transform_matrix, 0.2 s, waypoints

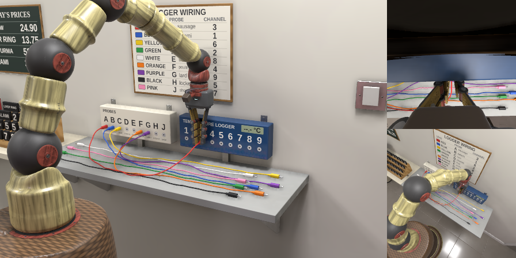R 630 -138 95, 0 1 -100, -1 -100 -1, 11. Base. Camera -637 -837 549, 83 48 -28, 49 -87 -3
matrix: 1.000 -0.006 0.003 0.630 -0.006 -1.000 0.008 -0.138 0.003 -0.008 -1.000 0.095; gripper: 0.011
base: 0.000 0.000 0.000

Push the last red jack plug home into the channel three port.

matrix: 1.000 -0.007 0.018 0.633 -0.007 -1.000 0.008 -0.137 0.018 -0.008 -1.000 0.096; gripper: 0.022
